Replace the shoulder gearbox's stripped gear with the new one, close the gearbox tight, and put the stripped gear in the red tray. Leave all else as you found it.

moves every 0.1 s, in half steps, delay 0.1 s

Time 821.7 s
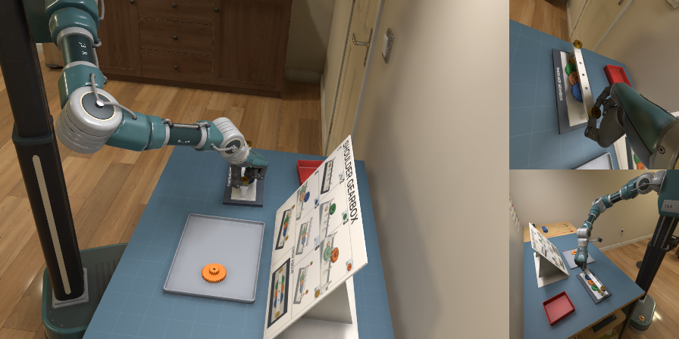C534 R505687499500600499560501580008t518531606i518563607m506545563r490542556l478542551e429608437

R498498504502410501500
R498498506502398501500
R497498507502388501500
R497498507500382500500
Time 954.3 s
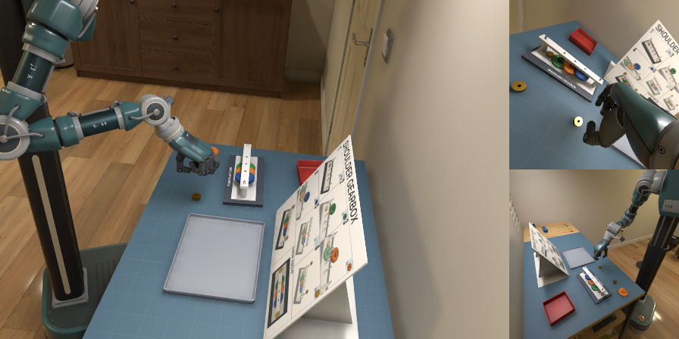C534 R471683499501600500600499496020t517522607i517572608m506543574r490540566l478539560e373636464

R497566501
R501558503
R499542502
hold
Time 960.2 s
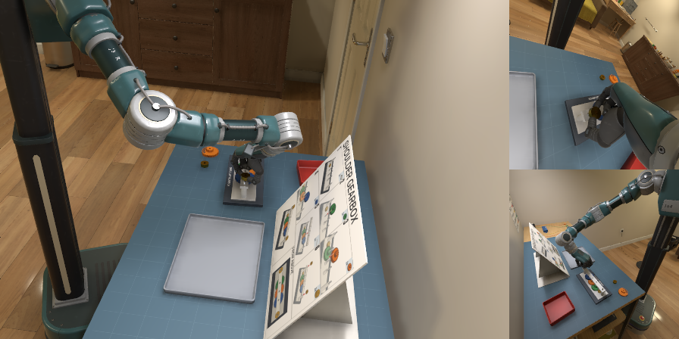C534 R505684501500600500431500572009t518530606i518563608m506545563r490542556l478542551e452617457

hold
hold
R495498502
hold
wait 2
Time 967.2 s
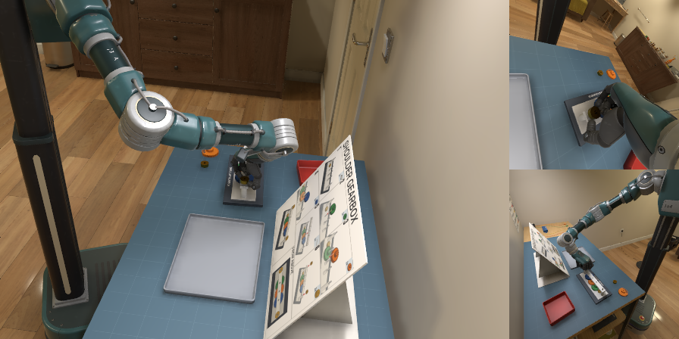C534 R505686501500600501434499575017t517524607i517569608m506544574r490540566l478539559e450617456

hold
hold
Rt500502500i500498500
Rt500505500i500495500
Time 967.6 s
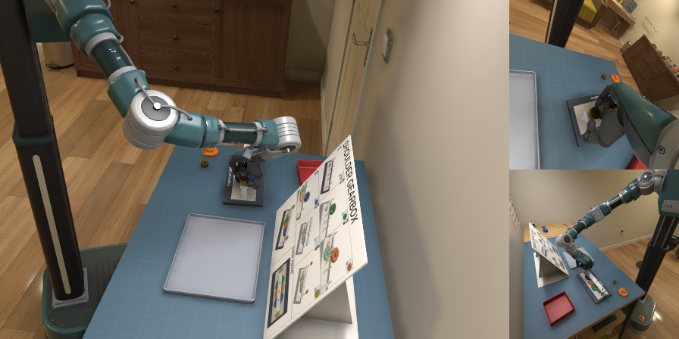C534 R504686500499600500431499573017t517524607i517569608m506544574r490540566l478539559e452617458

hold
Ri500495500
Rt500498500i501495500
Rt500499499i500499499
Rt501504498i501496498m500500498r500500498l501500499
Rt501509497i501493496m500500497r500500497l501500497
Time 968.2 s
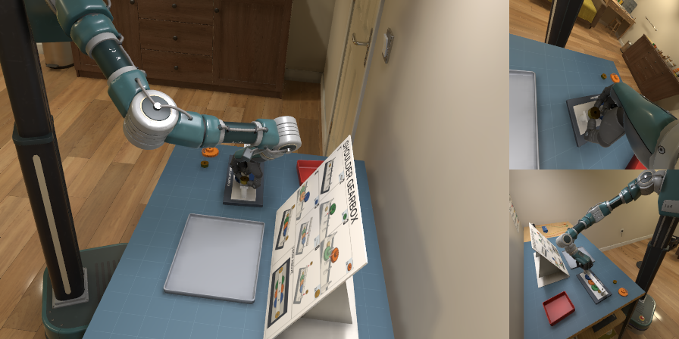C534 R504686501499600500431500573012t517526606i518564608m506544574r490540566l478539559e452617458

Rt501509497m500500497
R497498501500522500500t501509497i502491496m500500497r500500497l501500497
R496498498500550500500m500500497r500500497
R496498498500582500500m500500497l500500498
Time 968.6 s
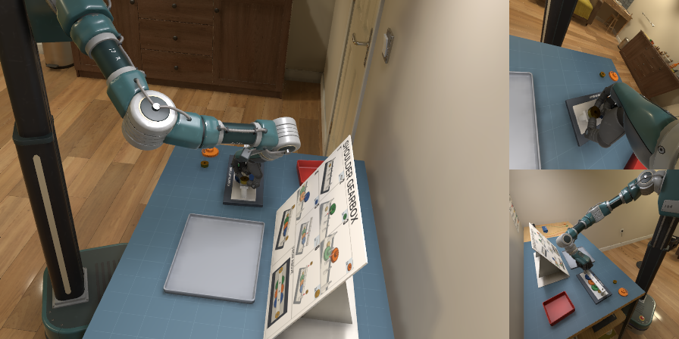C534 R505686501499600500439500579009t517529606i518563607m506544570r490540562l479539556e451617457

R496500498498604499500i501491496m500500497r500500497l500500498
R497498497499616497500e425470431
R497498497501618498500m500500497r500501497l500501498
R497498497501608498500
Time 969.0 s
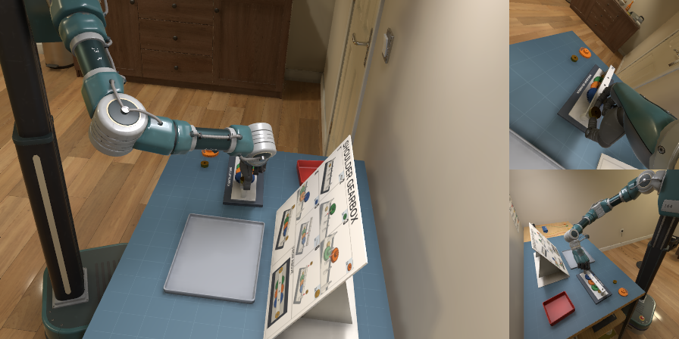C534 R505686500499600499515501599008t517530606i518563607m507544566r490540559l479540553e436612442

R496500498501592498500m500500497r500501498l500501498
R496500500501580498500e465480474
R495500502501578498500e448526495
R495498502501580498500m500501499r500501499l500501499e431564514
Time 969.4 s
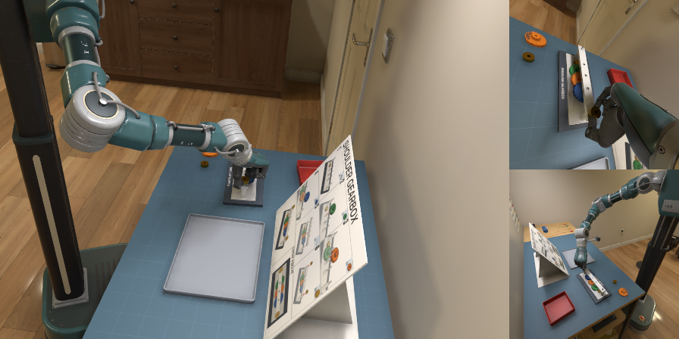C534 R505686499499600500562501578008t517530606i518563607m507544563r490541557l478541551e430607437

R495498502501584498500
R495500502500594500500
R496500500498608499500
R496498500498620499500
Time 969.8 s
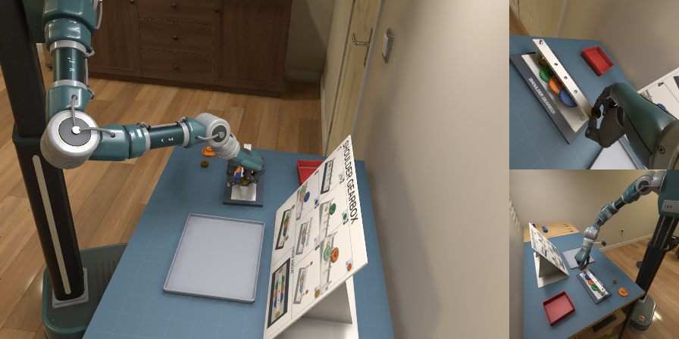C534 R504686499499600501596500529009t517530606i518563607m507545563r490542556l478542551e416623443

R496498500498622499500
R496500500498622499500
R495500502497622501500
R495498502497622501500
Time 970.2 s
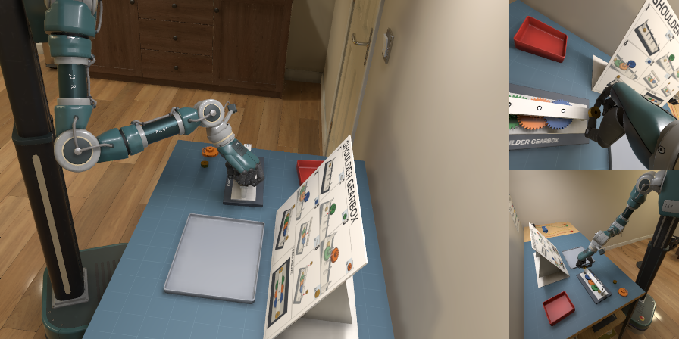C534 R504687499501600502586500449009t518530606i518563607m507545563r490542556l478542551e407646470

R496498505497618501500e562528626
R497498503497582501500
R497498503497538501500
hold
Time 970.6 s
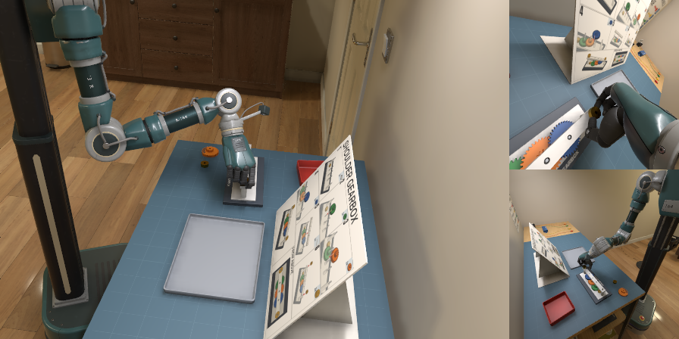C534 R503687499501600501536500407009t517530606i518563607m507545563r490542556l478542551e416653495

R497498501499502502500t501505497i501493497r499501499
Rt501502499i501496499
Rr500501500
Rt500501499i500497499
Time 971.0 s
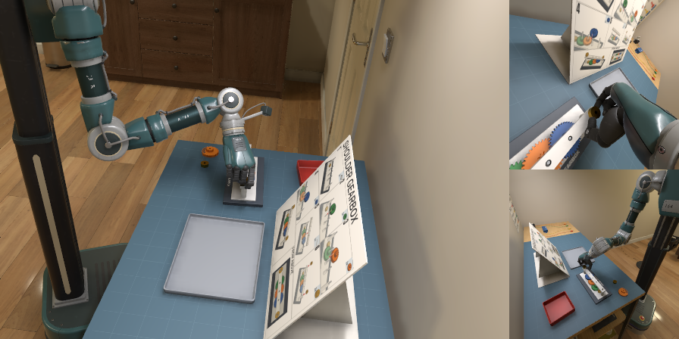C534 R503687499500600500534500406009t518530607i518563608m507545563r490543556l478542551e417653496

Rt500500499i500499499r500499500
R497500501500496500500t500499500i500500499r500499500
R497500501500494500500t500499500i500501500
R497498501500486500500t500498500i500502500
R498498499500470500500t500497500i500502500
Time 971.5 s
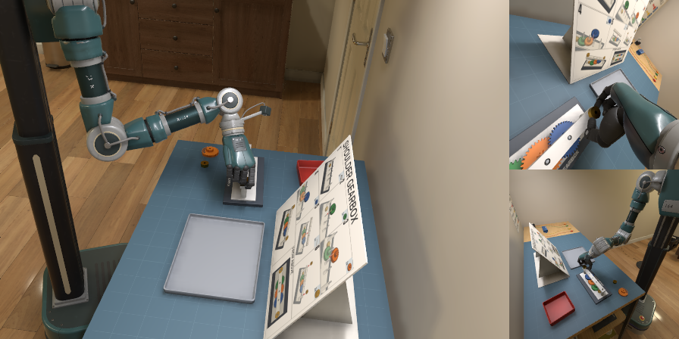C534 R503687499500600500537500407012t518528607i518565608m507545563r490542556l478542551e416653496

R498500499500450500500t499495500i499505500m500499503r500499502l500499502
R498500499500426500500t499497500i499504500m500499506r500499503l500499503e466480410
R500498500501406498500r500499507l501498506
R501498498501390498500m500500506l500500504
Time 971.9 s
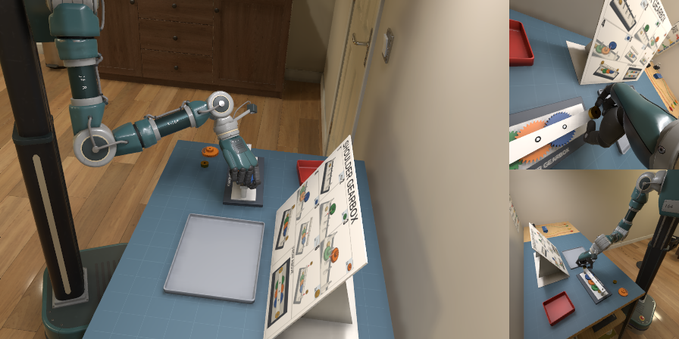C534 R503687499499600500570500429018t517524607i517570608m507544567r490541558l478541553e412652485

R502498501501382498500t500501500m500500506l500500502e485422350
R501498503500376500500r500500502l500500502
R501496503502380501500r500500502
R500498504504390500500r500500502
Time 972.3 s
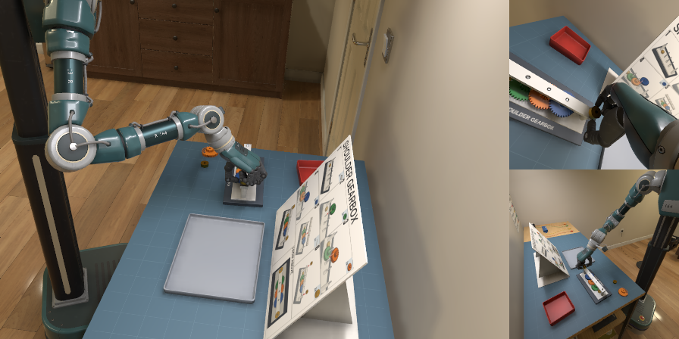C534 R504687499499600499600501502017t517524607i517570608m506544573r490541564l478540557e409638457

R500498504504400500500m500500501r500500502l500500501
R501496503503412499500
R503496499503422499500l501500501
R503498499502428501500
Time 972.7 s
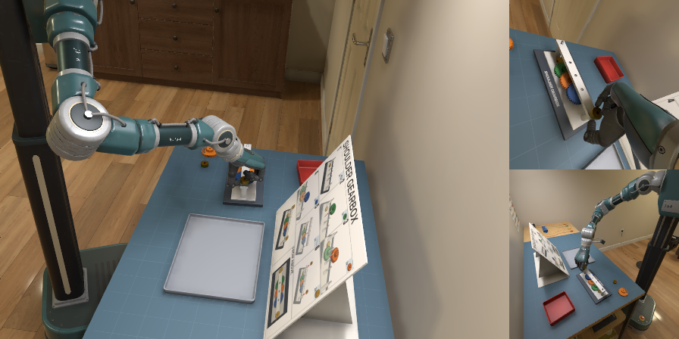C534 R504687500500600499577501564017t517525607i517570608m506544574r490540566l478540558e423613438

R503498499500428500500
R501496503502420501500l500499501
R498496506502412501500
R498496506503402499500
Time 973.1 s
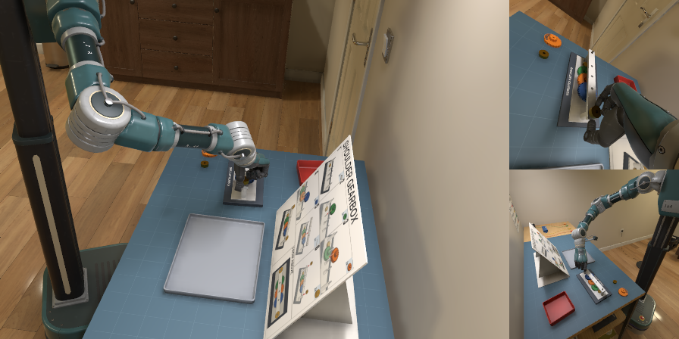C534 R505687499499600499534501594017t517525607i517570608m506544574r490540566l479539559e432608438

R498498506500390500500
R497500507500380500500
R497498507500376500500
R496498505499400502500
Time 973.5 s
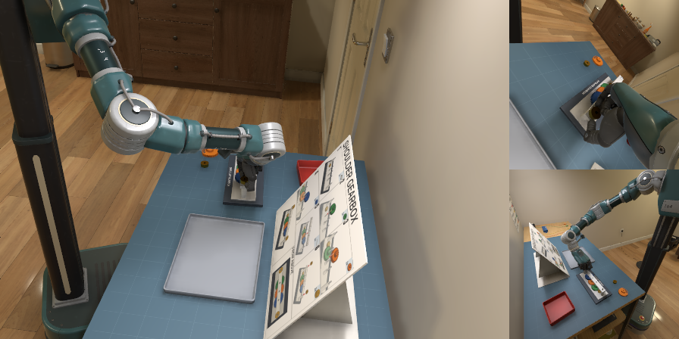C534 R505687500500600500459500591017t517525607i517570608m506544574r490540566l479539560e444616449

R497496501497446501500
R496498498497484501500
hold
hold
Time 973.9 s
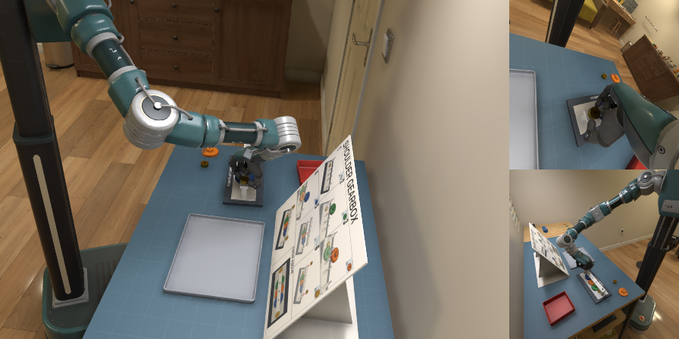C534 R504687501500600500431500572017t517525607i517570608m506544574r490540566l479539560e452617457

Rt500503500i500497500
Rt501505500i501495500
Ri501495500
Ri500495500
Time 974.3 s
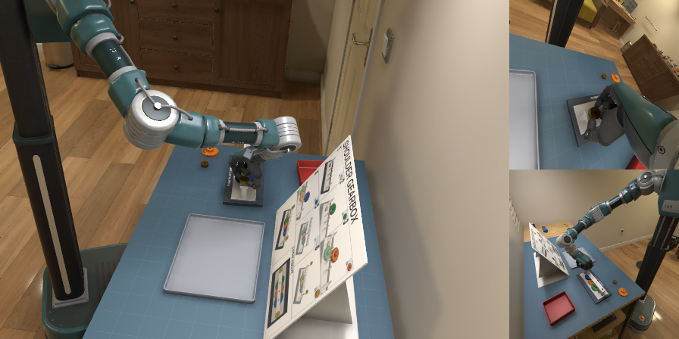C534 R504687501499600500431500573012t517528607i517566608m506544574r490540566l479539560e452617458

Rt499497499i500495500
Rt500498499i500499499
Rt500503498i501496498m500500498r500500498l500500498
Rt501506498i501495497m500500497r500500497l501500497
R498498499500504500500t500503499i500497498m500500497
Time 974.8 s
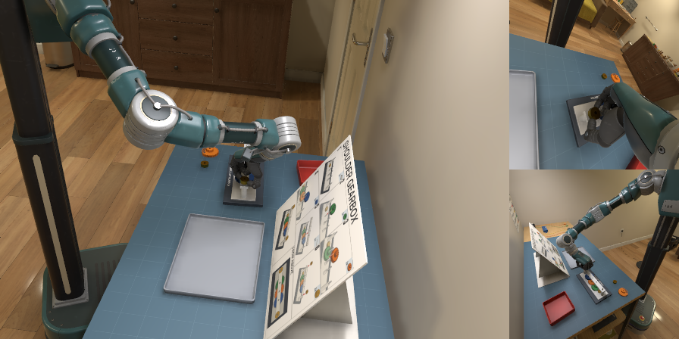C534 R504687501499600500431500573011t517527606i518563608m507544574r490540566l479539559e452617458

R498498499500528500500t501503499i501495498m500500497r500500497l501501497
R498498499500556500500t500503499m500500497r500500497
R498498499500586500500m500500497l500500498
R496500498501606498500t500503499i501494498m500500497r500500497l500500498e430478434
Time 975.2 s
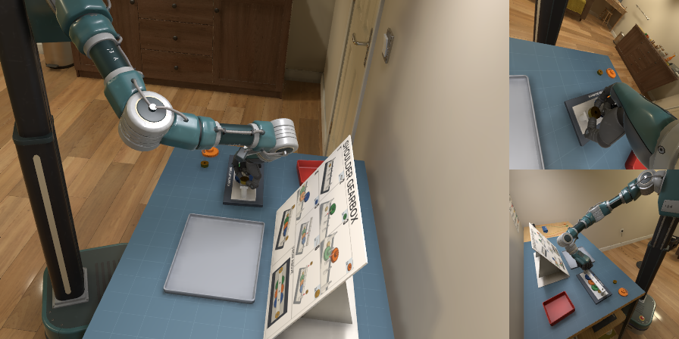C534 R505687500499600500446500584009t518529606i518563607m507544570r490540562l479540555e449617455

R497500497499618497500t501504498i501493497m500500497l500500498
R497498497500618500500t501505498i501492497m500500497r500500497l500501498
R496498498500604500500t501506497i501491496m500500497r499501498l500501498
R496500498501588498500i502490496m500500497
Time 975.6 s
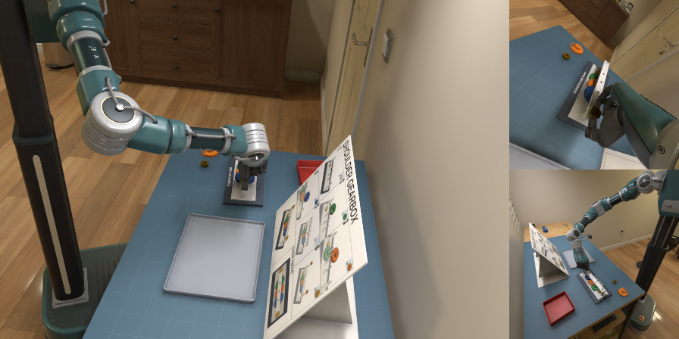C534 R505687500499600499518501598009t517530606i518563608m507544566r491540559l479540553e435611442

R496500500501576498500t501507497m500501498r500501499l500501499e465484479
R495498502501576498500r500501499e447528497
R494500504501578498500l500501499e431564514
R495500502501580498500
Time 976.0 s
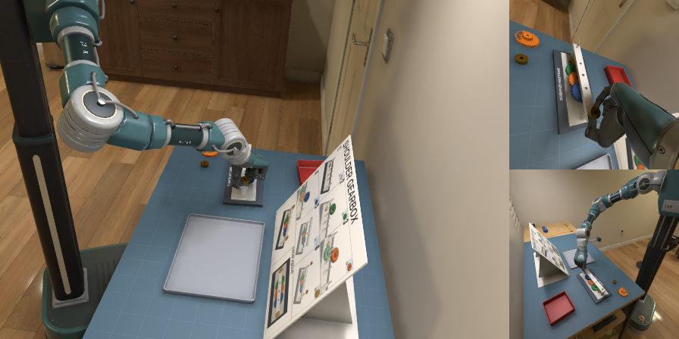C534 R505686499499600500573501568009t517530606i519563608m507545563r490542557l478541551e424612438

R495500502498592499500r500501499e419612563
R495500502498608499500
R493498501498620499500
R494498500498622499500
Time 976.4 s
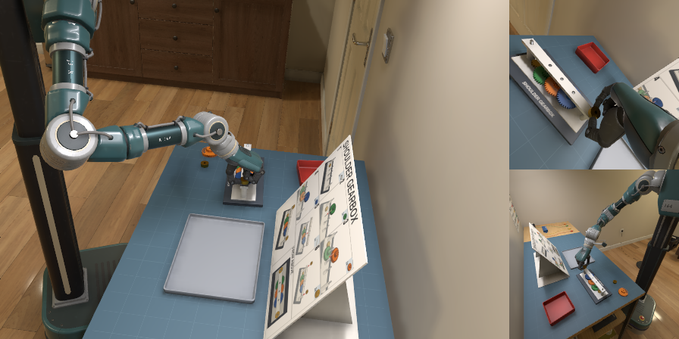C534 R504687499499600501598500519009t517530606i519563608m507545563r490542556l478542551e412629448

R495500502497622501500e495596650
R495500502497622501500
R496500505497622501500
R496500505497618501500e559530627
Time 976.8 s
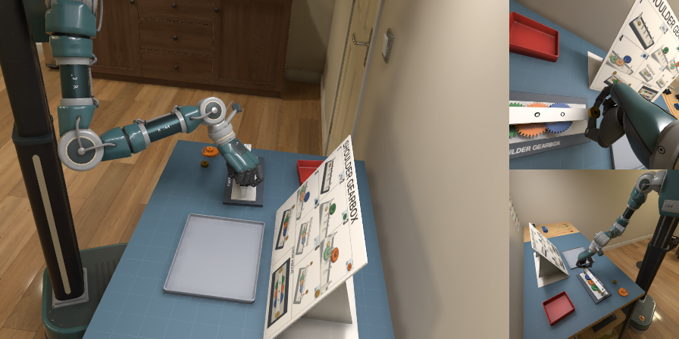C534 R503687499500600501580501440009t518530606i519563608m507545563r490543556l478542551e409649477

R496498505497582501500
R497498503497538501500
hold
hold
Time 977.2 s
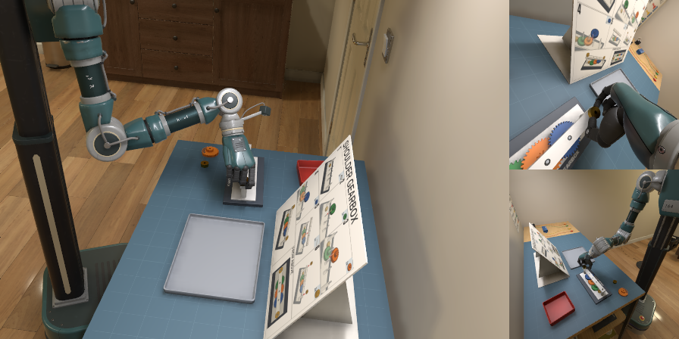C534 R503687499500600500535500406009t517530606i519563608m507545563r490543556l478542551e416653495

hold
Rt500504498i500494497
R499498502500498500500t500501500i500499500
R497498501500496500500t500499500i500501500
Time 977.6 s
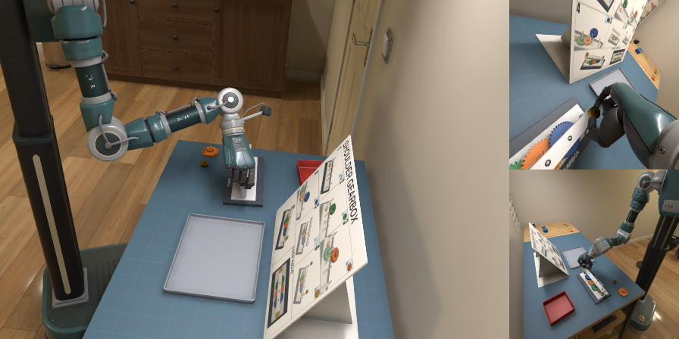C534 R503687499500600500534500406009t518530606i518563608m507545563r490543556l478542551e417653495

R498500499500490500500t500498500i501501500
R498500499500476500500t500497500i500501500
R498500499500458500500i500502500e479492448
R498498499500432500500t499495500i499505500m500499503r500499502l500499502
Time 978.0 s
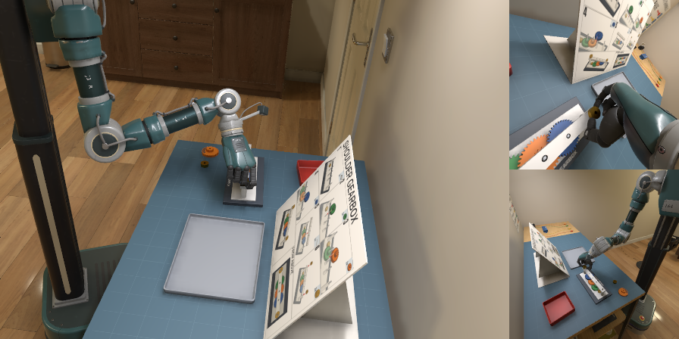C534 R503687499500600500549500413013t518527607i519566608m507545563r490543556l478542551e414653490

R500498500500412500500t499497499i499504499m500500506r500499504l500499503
R500498500501394498500m500500506r500497505l501498506e467450369
R502498501503382499500m500500506r500499506l500499504
R501498503502376501500m500499505l500500503
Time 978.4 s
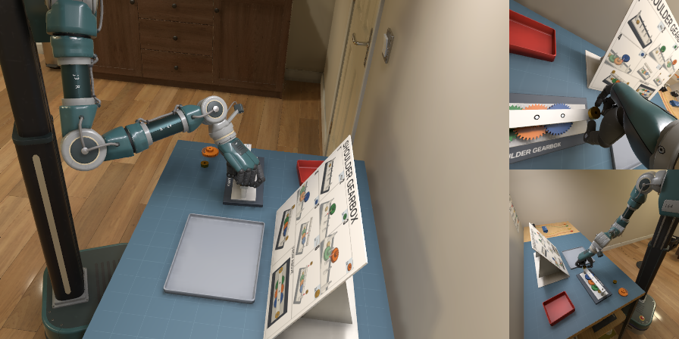C534 R504687499500600499589500454018t517524606i518569608m507544569r490540561l478540555e409648474

R501498503503378499500m500499504r500501503l500500502
R500498504503386499500r500500502
R500496504503396499500r500500502
R502496505503408499500i499500500l500500501
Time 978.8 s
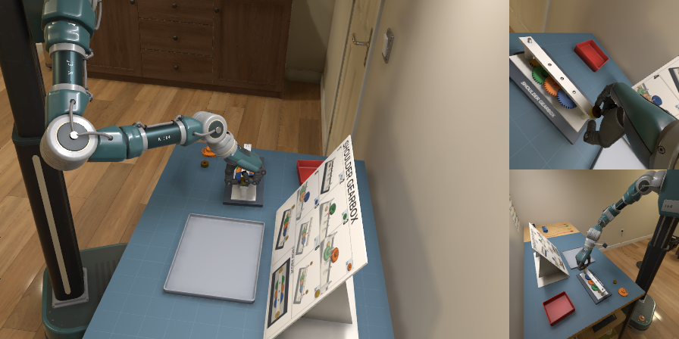C534 R504687500499600499591501542017t517524606i518569607m507543574r490540565l478540558e418620442

R502496501503420499500
R503496499502428501500
R501496498502430501500
R499498502502424501500l501499501
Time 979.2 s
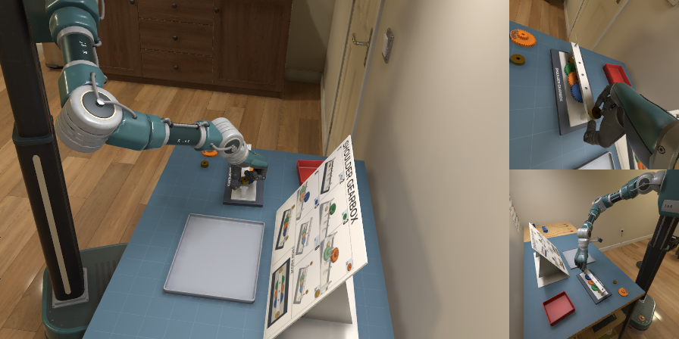C534 R504687500499600499562501578017t517524606i517569607m507543574r490541566l478540559e429607437

R498498504503416499500
R500498506503408499500
R500498506502396501500
R497498507500384500500
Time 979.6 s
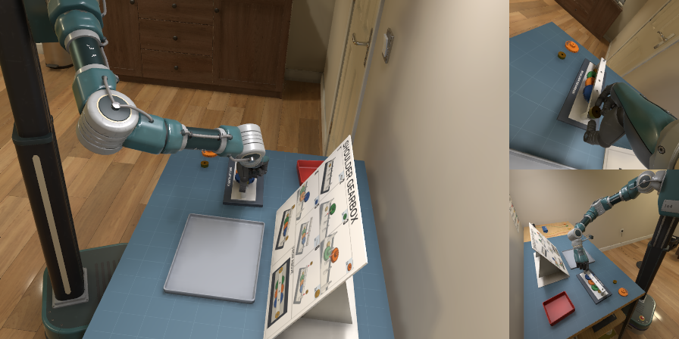C534 R505687500500600500508500600017t517524606i517569607m507543574r490540566l479539560e435611442

R498496506500378500500
R496498505498386499500
R497498503497428501500
R496498500497470501500
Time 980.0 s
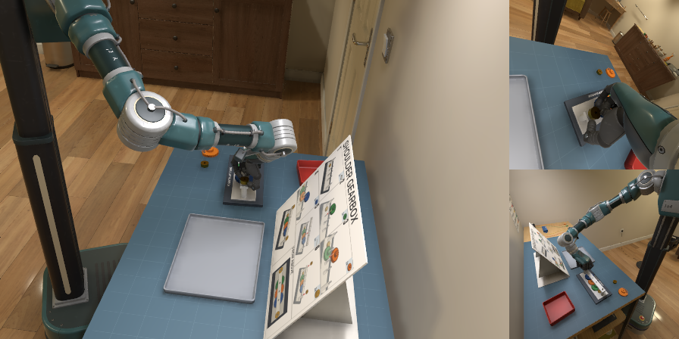C534 R504687501500600501435499576017t517524606i517569607m507543574r490540566l479539560e450617455

hold
R498498499
hold
Rt501504500i501495500
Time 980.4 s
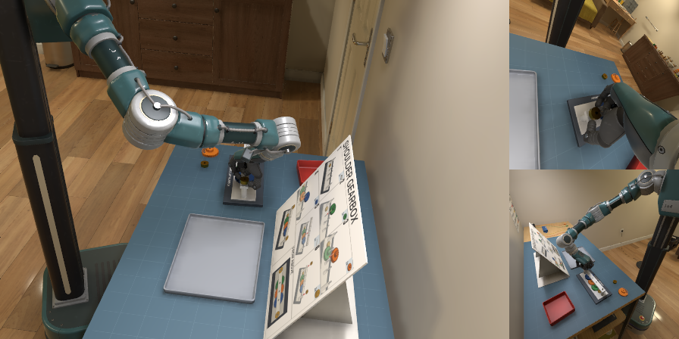C534 R504687500500600500431500572017t517524606i517569607m507543574r490540566l479539560e452617457

hold
Ri500495500
Rt500503500i500495500
Rt499498500i499500500
Rt500501499i501497498r500500499l500500499
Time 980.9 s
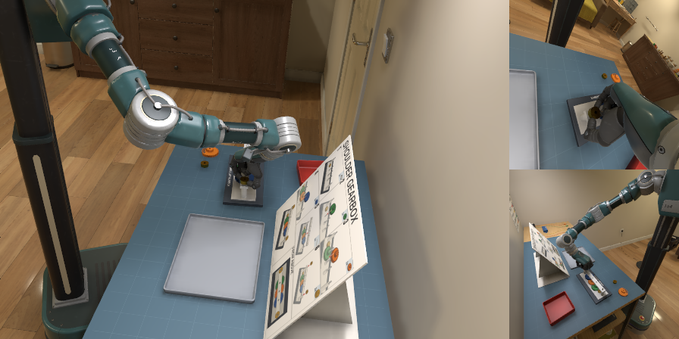C534 R504687501500600500431500572012t517527606i518564608m507543574r490540566l479539560e452617458

Rt500505498i501494497m500500497r500500497l500500497
Rt500507498i501493497l501500497
R497498501500518500500t500502499i501496498m500500497r500500497
R498498499500544500500t500503499i501495498m500500497r500500497l501501497
R498498499500576500500t500504499m500500497
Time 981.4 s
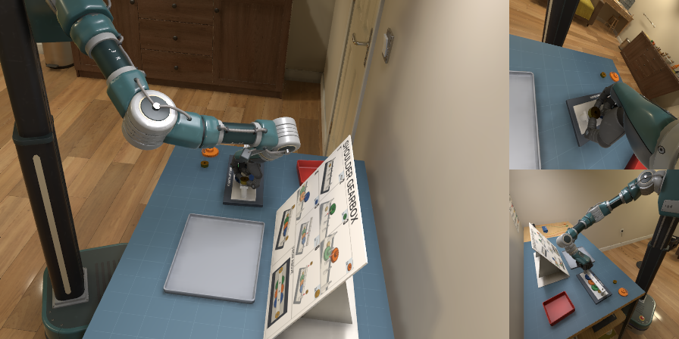C534 R505687501499600500437500578009t517529606i518563607m507543570r490540563l479539556e452617457

R499500497500600500500t501504499i501494498m500500497r500500497l500500498e435480438
R497500497501614498500t501505498i501493498m500500497r500500497l500500498
R497500497501618498500t501506498i501492497m500500497l500500498
R496500498500610500500t501506497i501491496m500500497r499501498l500501498
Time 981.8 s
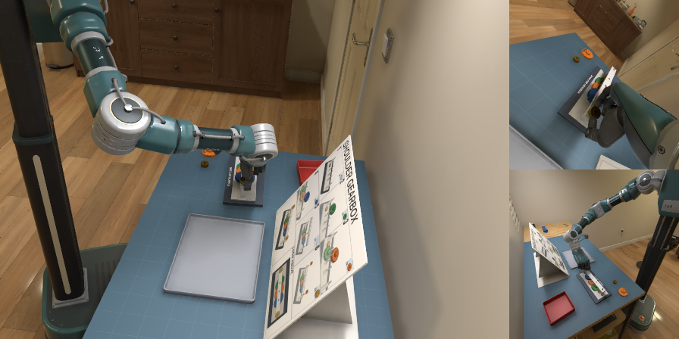C534 R505687500499600500500500600008t517530606i518563608m507543566r491540559l479540553e440614446

R496500498500594500500t501507497i501490496r499501498
R496500500501580498500i502490496m500501498l500501499e470470472
R495500502501574498500r500501499l500501499e458504487
R495500502501574498500e439546505
